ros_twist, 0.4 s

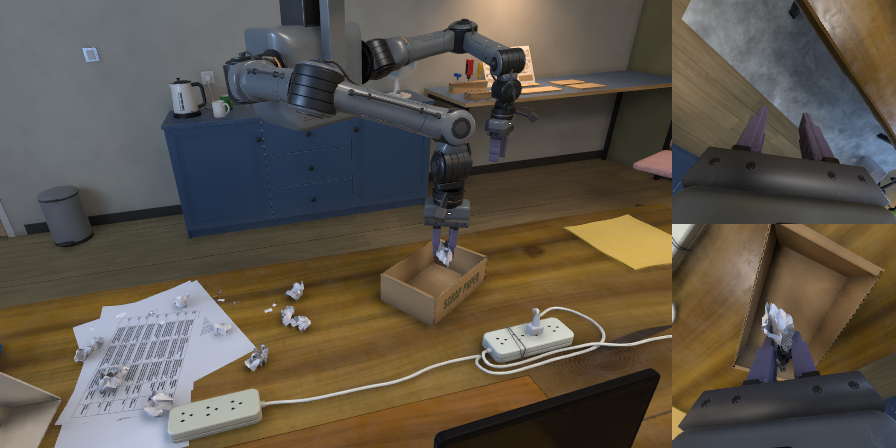R 556 -98 115, 0 0 -100, -83 -56 0, 24. L 400 432 178, 0 0 -100, 11 -99 0, 45. Base. Camera 1016 -847 624, -66 60 -45, 69 73 -4

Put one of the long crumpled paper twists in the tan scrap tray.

right_twist: {linear: {x: 0.013, y: 0.077, z: -0.140}, angular: {x: 0.00, y: -0.01, z: -0.06}}
right_gripper: {position: 0.015}
left_twist: {linear: {x: 0.000, y: 0.000, z: 0.000}, angular: {x: 0.00, y: 0.00, z: 0.00}}
left_gripper: {position: 0.045}
cmd_vel: {linear: {x: 0.000, y: 0.000}, angular: {z: 0.000}}
